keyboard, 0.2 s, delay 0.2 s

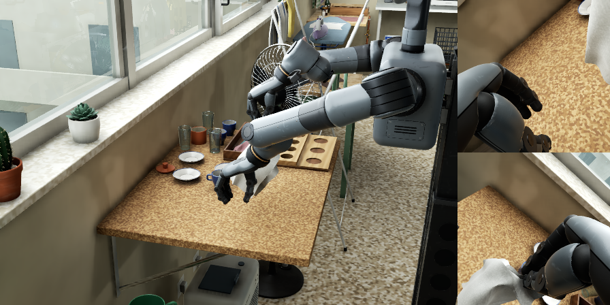R 93 533 1492, 0 100 -3, -98 0 22, 0, tips 16 41 124, 24 52 125, 6 52 125, -13 48 121. L 25 691 1337, 1 100 2, 94 0 -33, 32, tips 17 -22 124, 26 -70 125, 6 -71 125, -15 -71 121. Base. Camera 794, 0 39 92, 100 0 0

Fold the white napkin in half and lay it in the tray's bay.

R> d3 s8 L> a1 s3
